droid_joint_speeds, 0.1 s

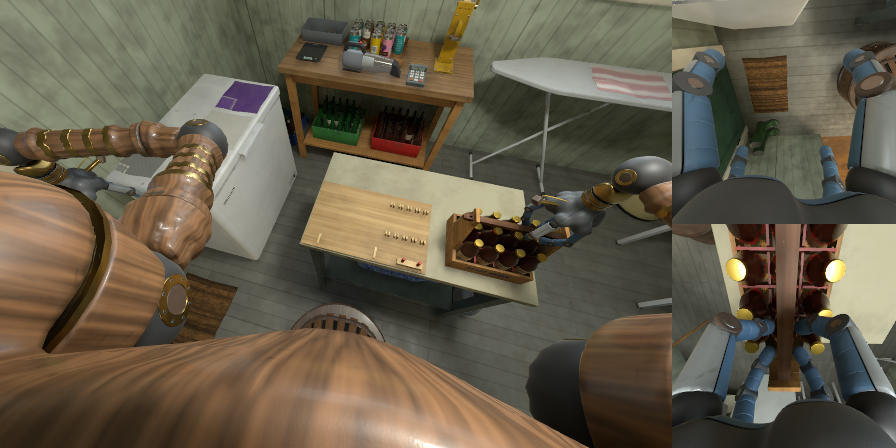R joints 89 79 -99 107 78 -84 68, 535 -575 216, -1 2 -100, 66 -75 -2, 46, tips 0 -33 179, 33 1 179, 1 33 179, -33 -1 178. L joints 19 69 85 97 -70 -97 13, 334 810 237, -1 0 -100, 61 -80 0, 195, tips 0 110 179, 110 0 179, 0 -110 179, -110 0 179. Torso joints 459. Base. Camera 99 12 883, 45 9 -89, 19 -98 0

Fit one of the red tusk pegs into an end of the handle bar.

[0.00, 0.11, 0.01, 0.04, 0.10, 0.02, 0.03, 0.77, 0.000, 0.000, 0.000, 0.000, 0.000, 0.000, 0.000, 0.000, 0.000, 0.000, 0.000, 0.000, 0.00, 0.01, -0.01, 0.00, -0.01, -0.01, -0.01, 0.00, 0.000, 0.000, 0.000, 0.000, 0.000, 0.000, 0.000, 0.000, 0.000, 0.000, 0.000, 0.000, -0.010, 0.000, 0.000, 0.00]
